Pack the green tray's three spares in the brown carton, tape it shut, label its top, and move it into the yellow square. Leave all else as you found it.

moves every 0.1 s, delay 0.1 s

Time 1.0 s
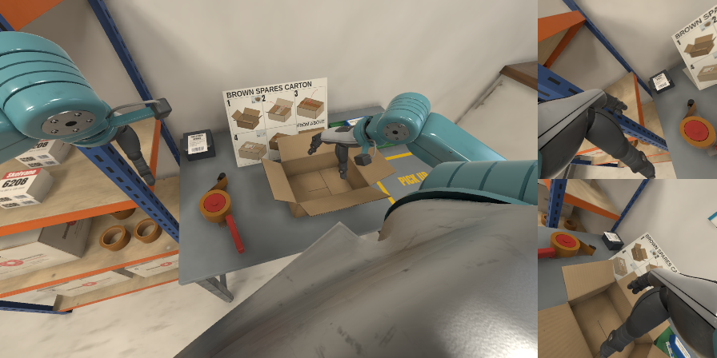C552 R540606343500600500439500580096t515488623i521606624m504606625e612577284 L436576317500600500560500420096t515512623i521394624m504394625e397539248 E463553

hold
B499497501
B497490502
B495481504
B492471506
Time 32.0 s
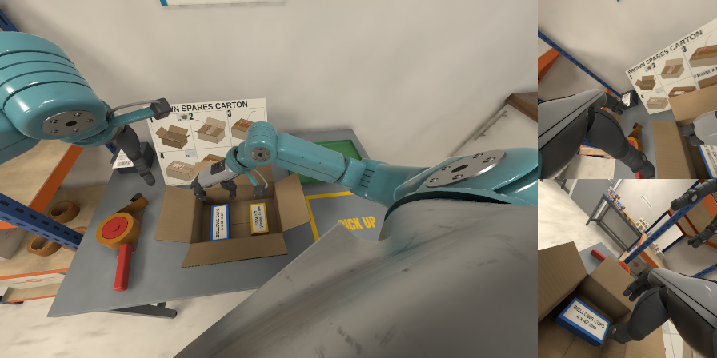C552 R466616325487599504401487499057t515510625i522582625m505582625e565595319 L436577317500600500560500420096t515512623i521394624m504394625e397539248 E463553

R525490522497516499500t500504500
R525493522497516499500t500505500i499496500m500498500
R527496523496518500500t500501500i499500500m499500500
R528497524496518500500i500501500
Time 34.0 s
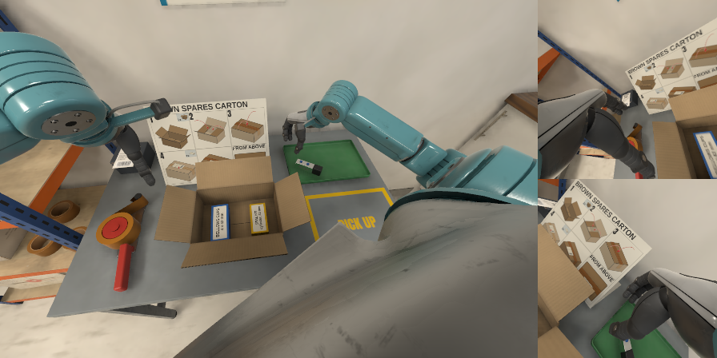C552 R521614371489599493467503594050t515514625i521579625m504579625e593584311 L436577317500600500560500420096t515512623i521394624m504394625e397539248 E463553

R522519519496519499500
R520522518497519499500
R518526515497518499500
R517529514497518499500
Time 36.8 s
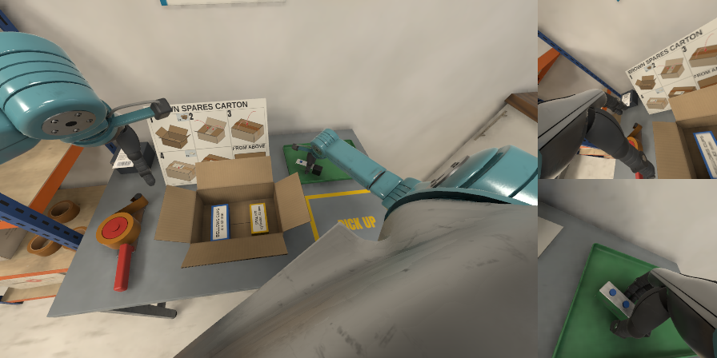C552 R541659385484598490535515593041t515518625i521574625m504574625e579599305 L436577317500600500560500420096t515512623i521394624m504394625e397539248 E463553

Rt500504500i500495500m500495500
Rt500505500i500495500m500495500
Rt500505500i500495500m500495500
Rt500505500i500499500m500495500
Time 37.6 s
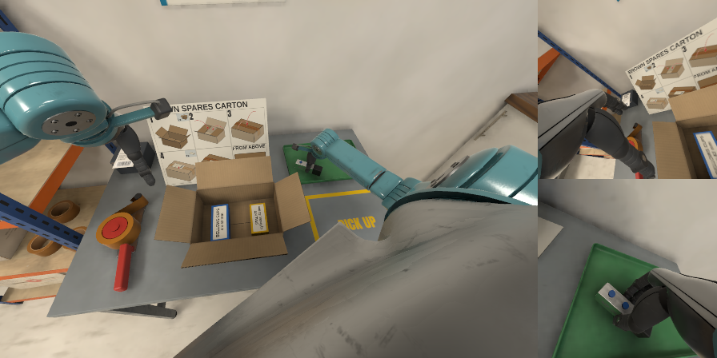C552 R541659385484598490535515593024t515527625i521567625m504565626e579599305 L436577317500600500560500420096t515512623i521394624m504394625e397539248 E463553

R500500500t502524491i499484495m501491496
Rt502525491i499484495m500490496
Rm500490496
Ri500484495
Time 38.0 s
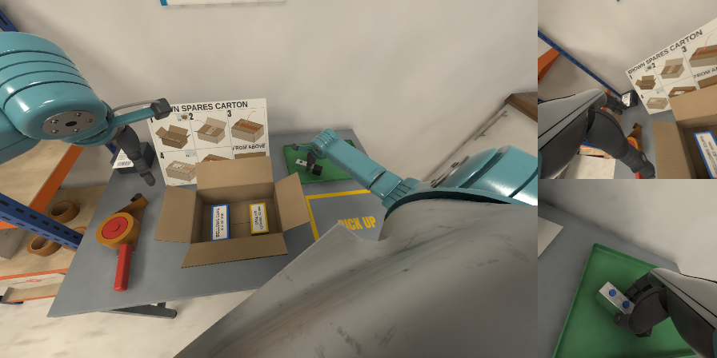C552 R541659385484598490535515593021t516529624i521565625m504565625e579599305 L436577317500600500560500420096t515512623i521394624m504394625e397539248 E463553

hold
hold
R500478501500499500500
R499456502500498500500
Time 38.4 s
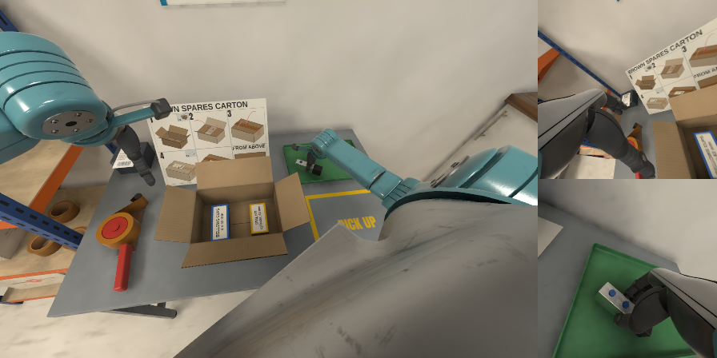C553 R541653385484598489534515593021t516529624i522565625m504565625e580598305 L436577317500600500560500420096t515512623i521394624m504394625e397539248 E463553

R499448507500493500500
R498451512500487500500
R498452516500483500500
R498454516500482500500
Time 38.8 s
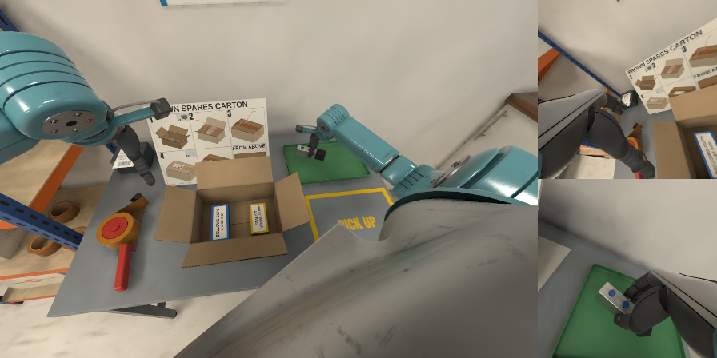C553 R540633390487598487515515598021t516529624i522565625m504565625e585591312 L436577317500600500560500420096t515512623i521394624m504394625e397539248 E463553

R497457514501481500500
R495460511501481500500
R491466505500482501500
R486472497500482501500
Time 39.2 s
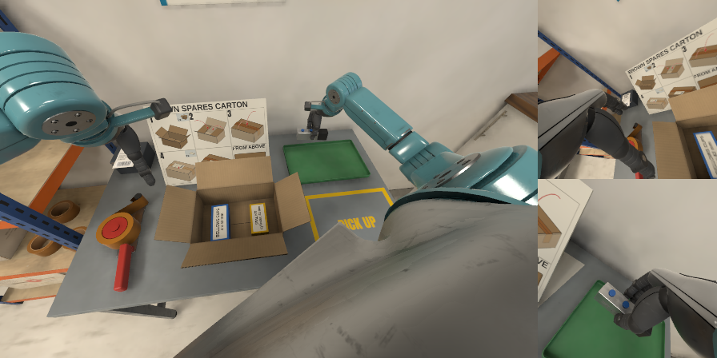C552 R538619394490598485491514599020t516529624i522565625m504565625e586582318 L436577317500600500560500420096t515512623i521394624m504394625e397539248 E463553

R481480487500481500500
R477486480501481500500
R473493473500482500500
R471498468500482500500
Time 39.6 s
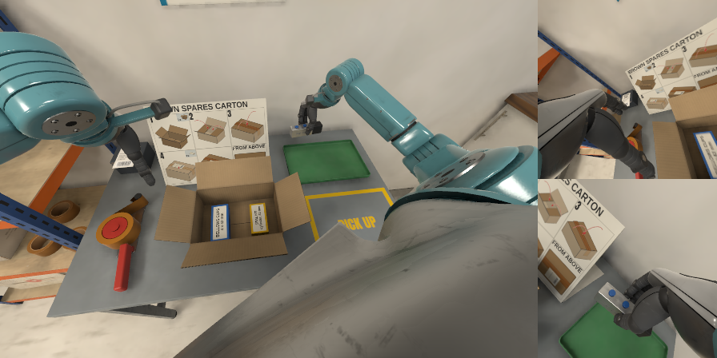C552 R529613386495599484465514593020t516529624i522565625m504565625e587581319 L436577317500600500560500420096t515512623i521394624m504394625e397539248 E463553

R469500465500481500500
R468500465500481501500
R469500465500482501500
R469499465500482500500
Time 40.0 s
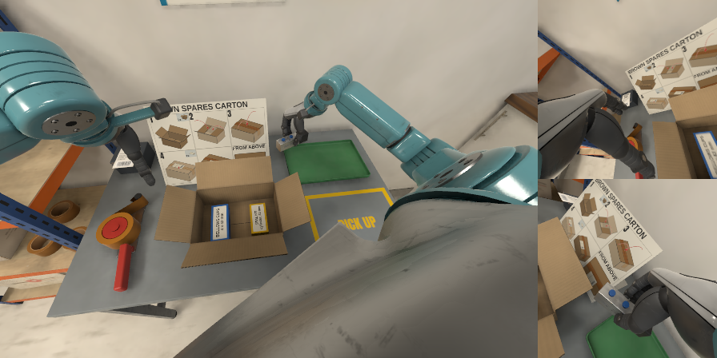C552 R516613371499599484441513580020t516529624i522565625m504565625e586583318 L436577317500600500560500420096t515512623i521394624m504394625e397539248 E463553

R469499465500481500500
R468499465500481500500
R469499465500482500500
R469499465500482501500
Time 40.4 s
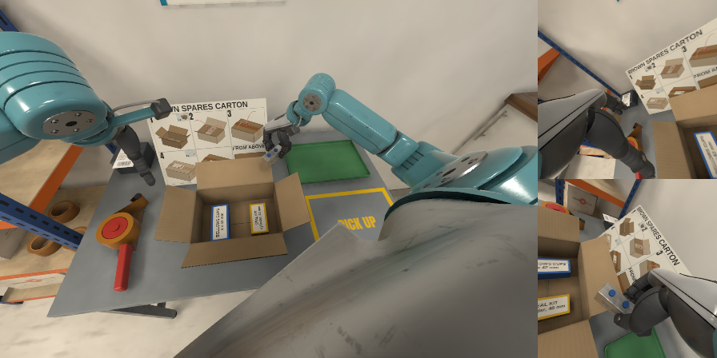C552 R501613354505599485419513558020t516529624i522565625m504565625e581586319 L436577317500600500560500420096t515512623i521394624m504394625e397539248 E463553

R469500465500481501500
R468500465500481500500
R468499465500482500500
R470499466500482500500
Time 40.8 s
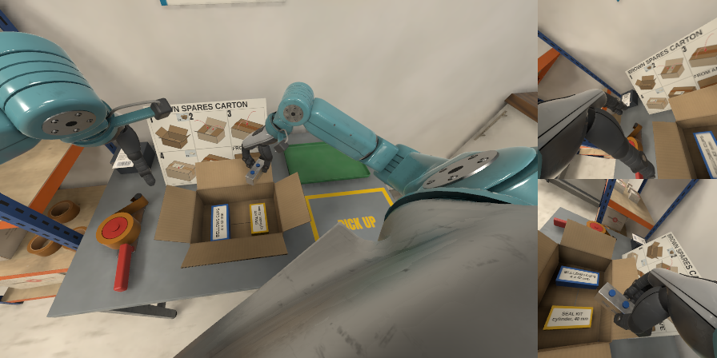C552 R489613341508599487408512537020t516529624i522565625m504565625e572589321 L436577317500600500560500420096t515512623i521394624m504394625e397539248 E463553

R476500472500485500500
R481502478500488501500
R484503481500489501500
R484504482500488500500
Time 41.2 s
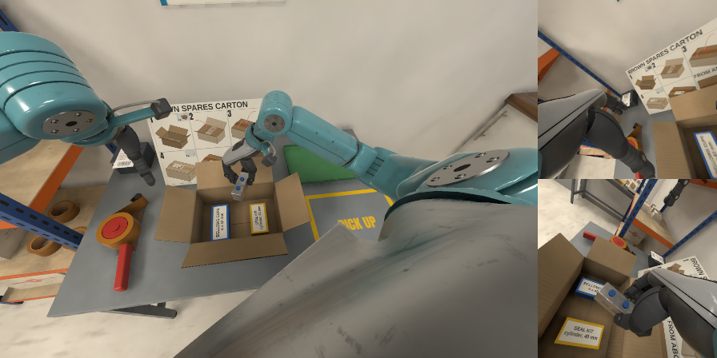C552 R480614330510599489402512517020t516529624i522565625m504565625e564592322 L436577317500600500560500420096t515512623i521394624m504394625e397539248 E463553

R485510483500487500500
R486518485500485500500
R492529490500484500500
R497534496500484500500
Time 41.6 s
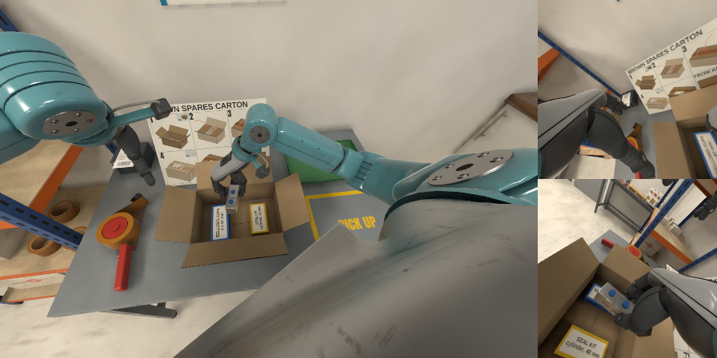C552 R475621324513599492401513496020t516529624i522565625m504565625e559594321 L436577317500600500560500420096t515512623i521394624m504394625e397539248 E463553

R499524499500490500500
hold
R500500500
R501499500500500501500
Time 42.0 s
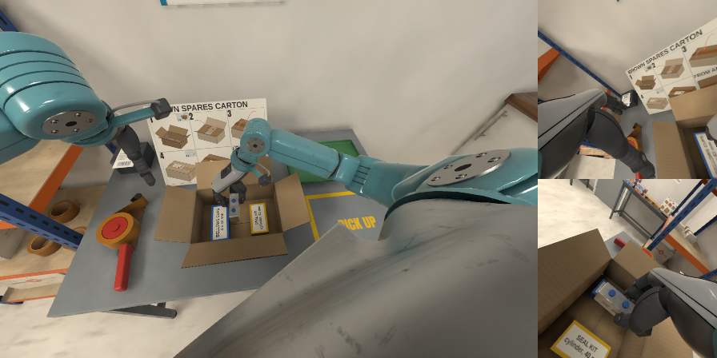C552 R475628324514599493402513487020t516529624i522565625m504565625e559595320 L436577317500600500560500420096t515512623i521394624m504394625e397539248 E463553

hold
hold
R499517500
R499535499
